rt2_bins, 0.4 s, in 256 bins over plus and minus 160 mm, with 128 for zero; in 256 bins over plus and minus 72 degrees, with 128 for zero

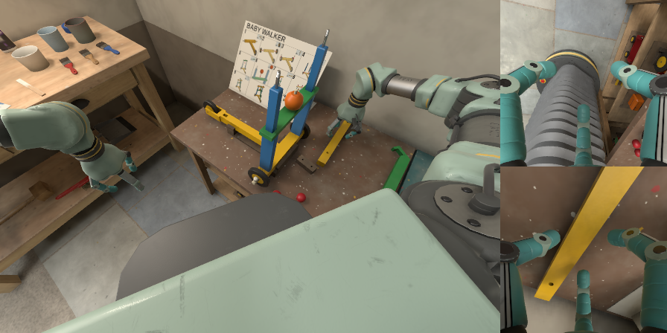R 442 -562 54, 0 0 -100, 85 52 0, 62, tips 0 -39 146, 34 19 146, -34 19 146. L 452 217 148, 0 0 -100, 94 -33 0, 70, tips 0 43 147, 37 -21 146, -36 -21 147. Base. Camera 89 -26 648, 48 -19 -86, -37 -93 0

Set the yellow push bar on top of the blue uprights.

0 128 128 109 128 128 128 142 128 128 128 128 128 128 128 128 128 128 128 128 128 128 128 129 128 128 128 128 128 128 128 128 128 128 128 128
